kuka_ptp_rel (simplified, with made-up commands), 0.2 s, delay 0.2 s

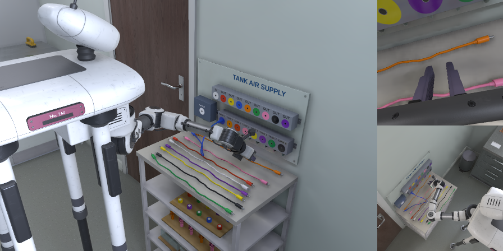R joints -39 76 96 114 -32 -80 -78, 810 -150 70, 69 -1 -72, -2 -100 0, 22. Torso joints 664. Base. Camera -256 -932 924, 59 66 -47, 75 -66 0

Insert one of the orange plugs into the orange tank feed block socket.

PTP_REL {A1 2.64, A2 -0.84, A3 0.22, A4 -4.78, A5 1.63, A6 2.36, A7 -0.11}
